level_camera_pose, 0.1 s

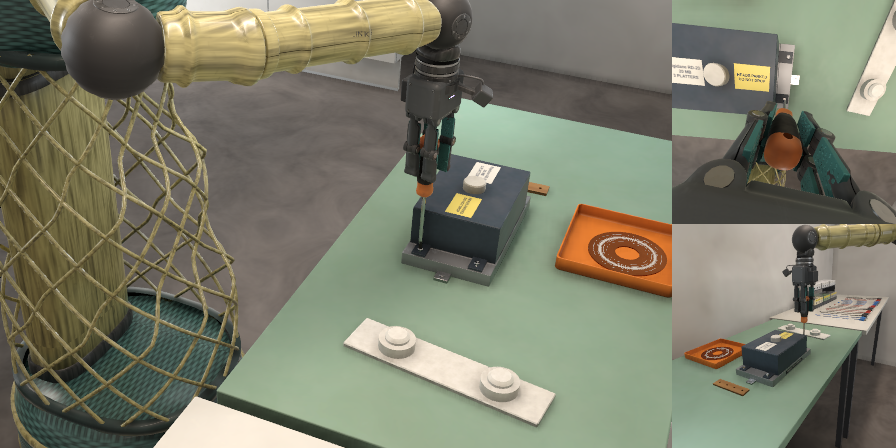R 162 689 1250, 0 100 0, -57 0 -82, 31. Camera 1701, 2 54 84, 100 -3 0
R541672563500600500443500418031

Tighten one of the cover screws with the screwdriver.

R541673562500600500449500414021
